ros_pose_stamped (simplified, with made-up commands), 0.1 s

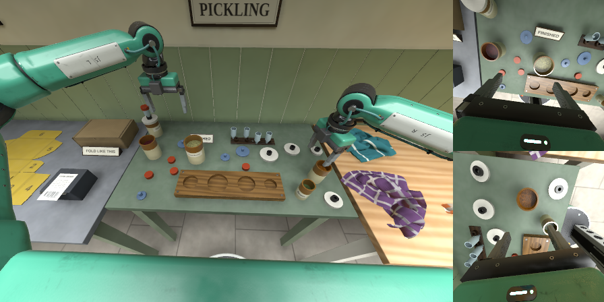R 503 -319 176, 0 0 -100, -97 -26 0, 80. L 611 231 279, 0 0 -100, 0 -100 0, 110. Base. Camera 134 2 588, 67 2 -74, 3 -100 0
right_pose: {position: {x: 0.5027, y: -0.3187, z: 0.1757}, orientation: {x: -0.794, y: 0.608, z: 0.001, w: 0.001}}
right_gripper: {position: 0.0800}
left_pose: {position: {x: 0.6111, y: 0.2310, z: 0.2787}, orientation: {x: 1.000, y: 0.000, z: -0.001, w: 0.000}}
left_gripper: {position: 0.1100}
base: {forward: 0.0000, left: 0.0000, turn_left: 0.000}

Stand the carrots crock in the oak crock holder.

right_pose: {position: {x: 0.5041, y: -0.3281, z: 0.1677}, orientation: {x: -0.663, y: 0.749, z: 0.001, w: 0.001}}
left_pose: {position: {x: 0.6107, y: 0.2310, z: 0.2788}, orientation: {x: 1.000, y: 0.000, z: -0.001, w: 0.000}}
base: {forward: -0.0001, left: 0.0002, turn_left: 0.000}
